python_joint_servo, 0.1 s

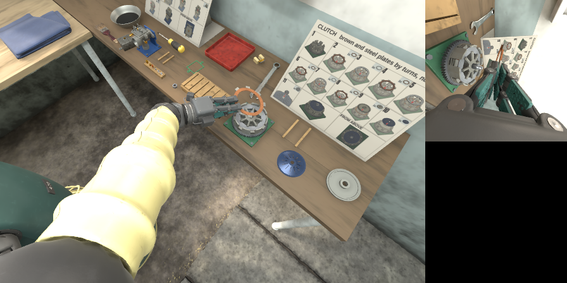R joints 142 26 29 124 35 70 51, 809 -216 148, 91 -30 -27, 21 -23 95, 3. Torso joints 430. Base. Camera 507 -465 691, 27 33 -91, 74 -67 -2
arm.servo_j([2.483, 0.458, 0.513, 2.165, 0.613, 1.214, 0.884])
arm.gripper.move(0.003)
torso.move(0.430)
base.move(0.000, 0.000, 0.000)

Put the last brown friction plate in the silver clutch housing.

arm.servo_j([2.444, 0.439, 0.443, 2.179, 0.478, 1.267, 0.881])
arm.gripper.move(0.000)
